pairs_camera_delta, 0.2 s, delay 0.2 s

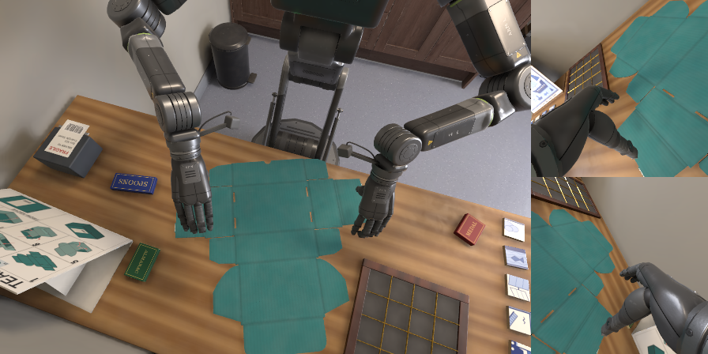R -145 62 639, -11 51 85, 26 84 -47, 96, tips 15 -12 123, 21 106 124, 4 106 125, -13 107 122, -28 104 102. L 246 88 729, 1 31 95, 16 -94 31, 96, tips 15 12 123, 21 -106 124, 4 -106 125, -13 -107 122, -28 -104 102. Base. Camera 1590, 1 -41 -91

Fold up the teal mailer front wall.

R: position x=-6 y=-20 z=+27 rotation rx=+9.6 ry=+7.0 rz=+4.0 thumb thumb_x=+0 thumb_y=+0 thumb_z=+0 index index_x=+0 index_y=+0 index_z=+0 ring ring_x=+0 ring_y=+0 ring_z=+0 | L: position x=+0 y=+0 z=+0 | base forward=+0 left=+0 turn_left=+0.0
